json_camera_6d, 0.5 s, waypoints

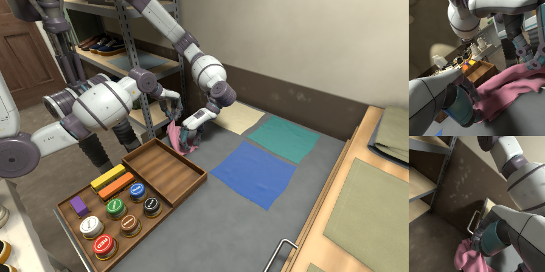R -152 -95 947, 8 80 59, 67 -48 56, 0, tips 21 49 154, 30 65 155, 6 62 155. L -58 32 859, -14 84 52, 79 -23 57, 22, tips 21 -37 153, 30 -79 155, 6 -79 155. Base. Camera 606, -2 -77 -64
{"right": {"position": [-0.152, -0.095, 0.947], "rotation": [-0.738, -0.347, 0.579, 0.670, -0.481, 0.565], "gripper": 0.000, "thumb": [0.021, 0.049, 0.154], "index": [0.030, 0.065, 0.155], "middle": [0.006, 0.062, 0.155]}, "left": {"position": [-0.058, 0.032, 0.859], "rotation": [-0.598, -0.494, 0.631, 0.789, -0.226, 0.571], "gripper": 0.022, "thumb": [0.021, -0.037, 0.153], "index": [0.030, -0.079, 0.155], "middle": [0.006, -0.079, 0.155]}, "base": [0.000, 0.000, 0.000]}

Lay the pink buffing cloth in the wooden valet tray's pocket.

{"right": {"position": [-0.149, -0.095, 0.948], "rotation": [-0.738, -0.347, 0.579, 0.670, -0.484, 0.563], "gripper": 0.000, "thumb": [0.023, 0.069, 0.146], "index": [0.029, 0.051, 0.150], "middle": [0.007, 0.054, 0.151]}, "left": {"position": [-0.058, 0.035, 0.860], "rotation": [-0.598, -0.492, 0.632, 0.789, -0.228, 0.570], "gripper": 0.022, "thumb": [0.021, -0.037, 0.153], "index": [0.030, -0.079, 0.155], "middle": [0.006, -0.079, 0.155]}, "base": [0.000, 0.000, 0.000]}
